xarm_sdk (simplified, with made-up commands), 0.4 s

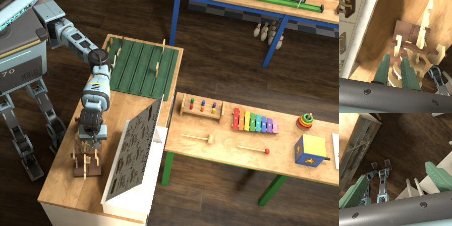R 433 -346 373, 0 0 -100, 0 -100 0, 110. L 624 115 208, 0 2 -100, -54 -84 -2, 22. Base. Camera 1369 -210 1567, -41 42 -81, 61 79 9
right.set_servo_cartesian([433.5, -345.5, 373.4, -179.9, 0.0, -0.1])
right.set_gripper_position(850)
left.set_servo_cartesian([624.0, 114.7, 207.6, -179.1, 0.4, -32.5])
left.set_gripper_position(170)
base.move(0.0, 0.0, 0.0)

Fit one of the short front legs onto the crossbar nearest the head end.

right.set_servo_cartesian([433.5, -344.9, 373.6, -179.9, 0.0, -0.1])
left.set_servo_cartesian([585.4, 189.2, 211.5, -179.5, 0.5, -34.7])
